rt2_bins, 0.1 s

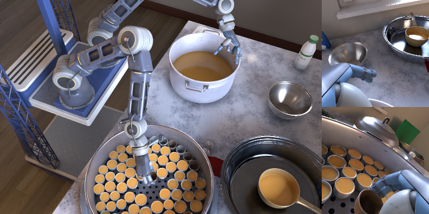R 672 -361 859, 31 -1 -95, 31 -95 11, 31, tips 14 16 104, 20 60 106, 5 58 105, -8 36 47. L 792 193 1058, -17 -61 -77, -96 -9 28, 81, tips 13 10 103, 20 -89 104, 6 -90 106, -9 -34 55. Camera 894 -789 1973, -23 55 -80, 93 38 -1

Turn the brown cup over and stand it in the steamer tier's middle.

0 128 127 128 128 128 128 205 128 128 128 128 128 128 128 128 128 128 128 128 128 128 128 128 128 128 0 128 128 128 128 128 128 128 128 128 128 128 128
